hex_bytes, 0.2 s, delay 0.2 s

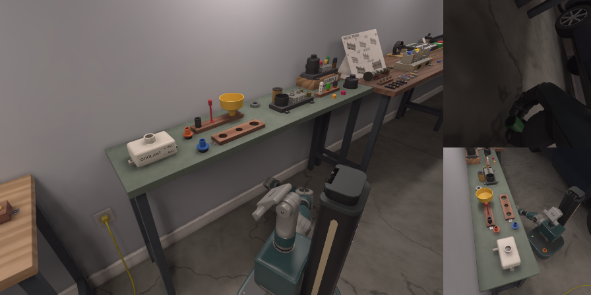R 382 1303 1221, 9 89 -44, 98 1 22, 20, tips 15 27 124, 24 63 126, 6 62 126, -10 42 56, -22 42 51. Base. Camera 1389, -3 54 84, 100 6 0

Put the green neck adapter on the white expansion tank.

7FF7F87D47FB81380BF0E800800800800800800800800800800800800800800800800800800
